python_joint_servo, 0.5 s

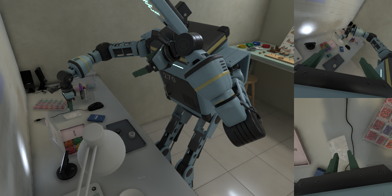R joints 100 57 -92 71 -94 72 18, 557 -472 56, 3 -1 -100, -6 -100 1, 28. L joints 101 45 -33 127 -78 75 28, 401 93 480, 26 -81 -52, -86 -44 25, 110. Torso joints 423. Base. Camera 845 686 763, -53 -68 -50, -79 61 1
right.servo_j([1.744, 0.993, -1.605, 1.236, -1.644, 1.263, 0.316])
right.gripper.move(0.028)
left.servo_j([1.760, 0.791, -0.576, 2.217, -1.367, 1.314, 0.480])
left.gripper.move(0.110)
torso.move(0.423)
base.move(0.000, 0.000, 0.000)

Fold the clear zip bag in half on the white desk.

right.servo_j([1.688, 1.103, -1.615, 1.523, -1.840, 1.045, 0.548])
